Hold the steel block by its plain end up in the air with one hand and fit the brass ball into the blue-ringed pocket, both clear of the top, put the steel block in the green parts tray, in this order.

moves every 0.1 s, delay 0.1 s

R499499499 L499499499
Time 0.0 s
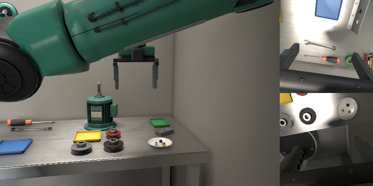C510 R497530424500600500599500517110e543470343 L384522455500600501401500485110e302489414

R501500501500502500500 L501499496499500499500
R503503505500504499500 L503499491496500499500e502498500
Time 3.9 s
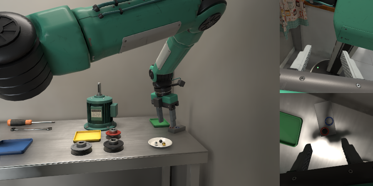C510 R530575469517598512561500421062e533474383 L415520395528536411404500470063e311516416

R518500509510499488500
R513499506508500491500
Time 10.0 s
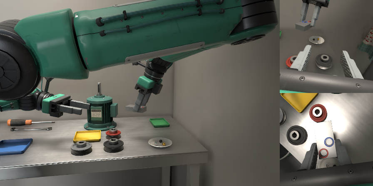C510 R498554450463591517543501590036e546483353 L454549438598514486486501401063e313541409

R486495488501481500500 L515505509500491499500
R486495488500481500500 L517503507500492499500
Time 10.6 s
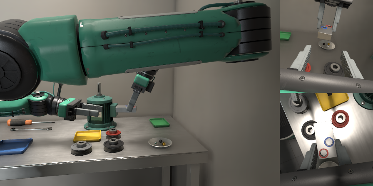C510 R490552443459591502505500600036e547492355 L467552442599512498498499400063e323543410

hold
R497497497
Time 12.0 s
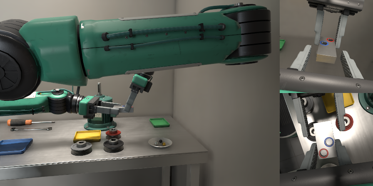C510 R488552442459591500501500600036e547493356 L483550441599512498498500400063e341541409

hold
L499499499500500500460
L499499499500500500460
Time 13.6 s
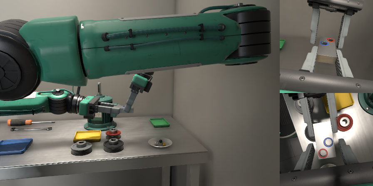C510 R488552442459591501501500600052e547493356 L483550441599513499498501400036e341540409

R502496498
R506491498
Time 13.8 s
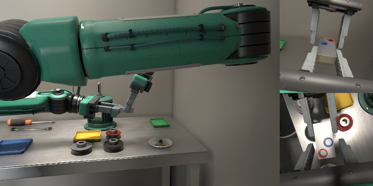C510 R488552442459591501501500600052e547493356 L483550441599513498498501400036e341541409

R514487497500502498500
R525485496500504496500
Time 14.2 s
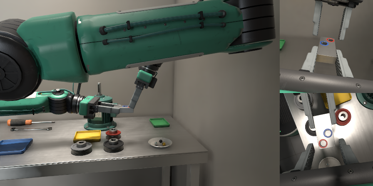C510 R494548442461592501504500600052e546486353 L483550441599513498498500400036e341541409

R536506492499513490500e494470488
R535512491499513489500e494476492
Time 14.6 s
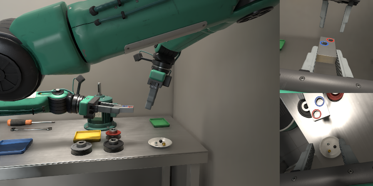C510 R510550438474596505521500598052e544472347 L483550441599513499498500400036e341541409

R520530495497513490500
R513533496497513490500
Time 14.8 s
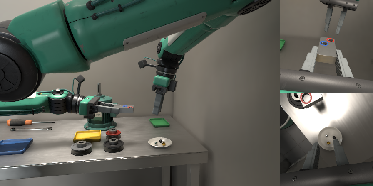C510 R516556437482598505530500595028e543470347 L483550441599513499498500400036e341541409

R508534497496513490500
R504533497496513490500
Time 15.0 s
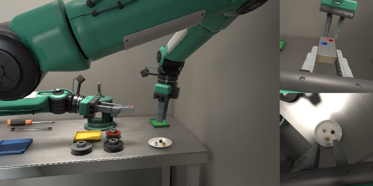C510 R519563436489599504540501592028e542470350 L483550441599513499498500400036e341541409

R502528497497510492500
R500521498498505496500
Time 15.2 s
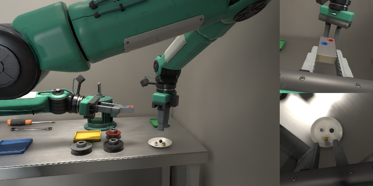C510 R520570436496600501548501588028e543473354 L483550441599513499498500400036e341541409

R500511498499502498500
R500503499
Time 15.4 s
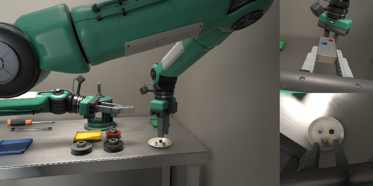C510 R520576436500600499552501585028e544477356 L483550441599513498498500400036e341541409

R499499499
hold
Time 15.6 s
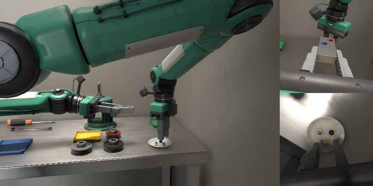C510 R521577436501600499553500585028e544478356 L483550441599513498498500400036e341541409

hold
R499501497501500500492
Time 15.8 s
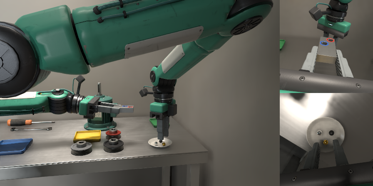C510 R520577436501600499553500585028e544478356 L483550441599513499498500400036e341541409

R500504496
R500507496
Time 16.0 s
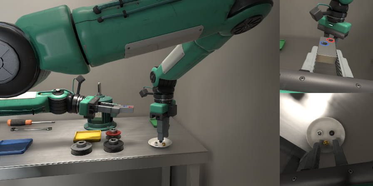C510 R520578435500600500553500585020e544478356 L483550441599513499498500400036e341541409

R499510497501500501500
R499510498
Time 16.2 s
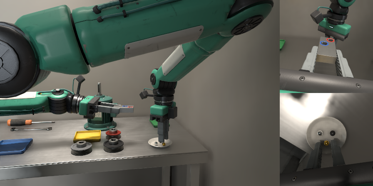C510 R520579435500600500553500585020e544478356 L483550441599513499498500400036e341541409

R500507499500500500500
R500504499
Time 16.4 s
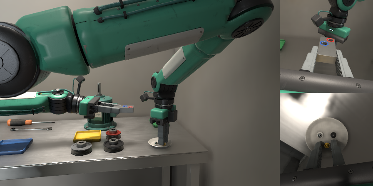C510 R521582435499600501553500585020e544479356 L483550441599513499498500400036e341541409

R499502499
hold
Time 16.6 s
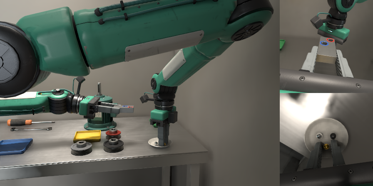C510 R521583435500600500553500585020e544481357 L483550441599513498498500400036e341541409

hold
R500498498500500500480
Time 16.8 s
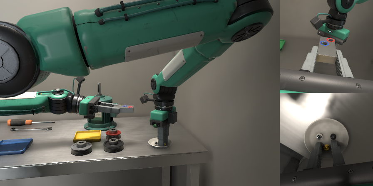C510 R520583435500600500553500585020e544481357 L483550441599513498498500400036e341541409

hold
hold
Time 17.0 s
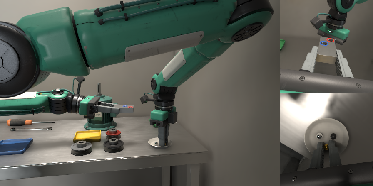C510 R521583435500600500553500585010e544481357 L483550441599513498498500400036e341541409

R499499499
hold
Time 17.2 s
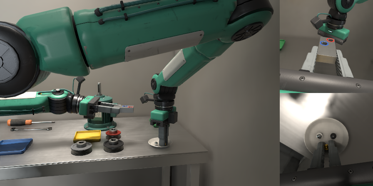C510 R521583435500600500553500585010e544481357 L483550441599513498498500400036e341541409

hold
R499495498
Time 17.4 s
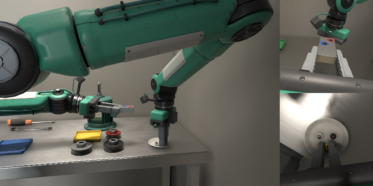C510 R521583435500600500553500585010e544481357 L483550441599513498498500400036e341541409

R499491498
R499481499500499500500
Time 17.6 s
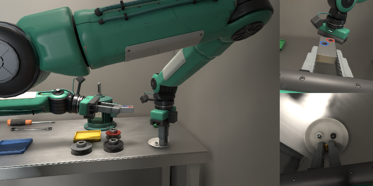C510 R521582435500600500553500585010e544481357 L483550441599513498498500400036e341541409

R499471499500498500500
R499460498500494500500
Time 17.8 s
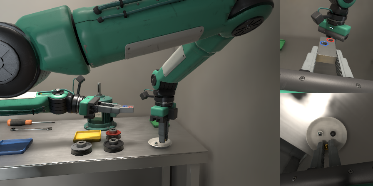C510 R521578435500600500552500585010e544478356 L483550441599513498498500400036e341541409

R498453498500490500500e494474490
R498448498500488500500
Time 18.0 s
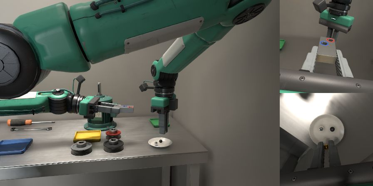C510 R521569435500600500547500588010e543473354 L483550441599513498498500400036e341541409

R497447498500488500500
R491448500500487500500
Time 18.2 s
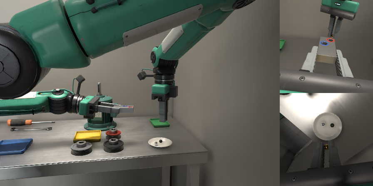C510 R520558435500600500539500592010e541467351 L483550441599513499498500400036e341541409

R483452502500487500500e496490498
R470464505500488500500e496495509
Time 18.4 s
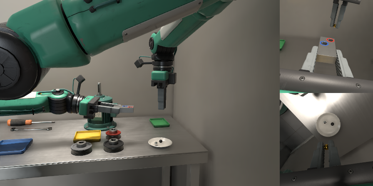C510 R518547435500600501530499595010e540464349 L483550441599513498498500400036e341541409

R457477508500488500500e497501520 L499498499
R450489510499487500500e495502529
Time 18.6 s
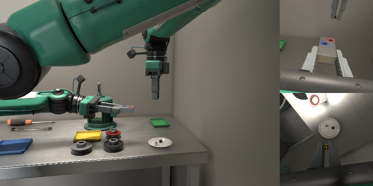C510 R511541437500600500522500598010e539462349 L483550441599513499498500400036e341541409

R449496511500487500500e491497533
R450503510500489500500e487492535
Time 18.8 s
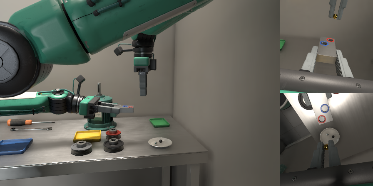C510 R501539440501600499512501599010e538461355 L483550441599513499498500400036e341541409

R455507509501491501500e484490534
R470512505501494501500e489495524
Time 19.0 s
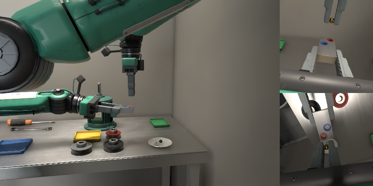C510 R491540442501600499504501600010e535459363 L483550441599513498498500400036e341541409

R487514502
R497509499 L500498498
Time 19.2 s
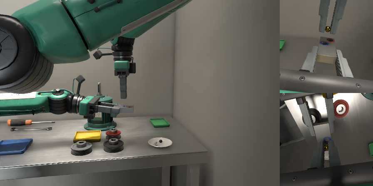C510 R485543443501600500500500600010e532457368 L483550441599513498498500400036e341541409

R500503498
hold
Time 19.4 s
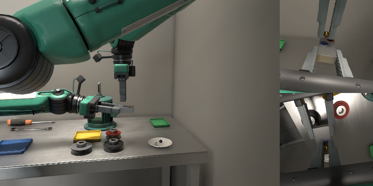C510 R485545443500600500501500600010e533458369 L484550441599513498498500400036e341541409

hold
R500500499
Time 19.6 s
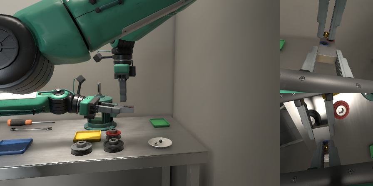C510 R486545443500600500501500600010e533458369 L484550441599513499498501400036e341541409

R501503499
R502507499
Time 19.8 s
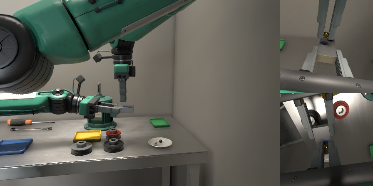C510 R486545444500600500501500600010e533458369 L483550441599513499498500400036e341541409

R502508499
R501507498
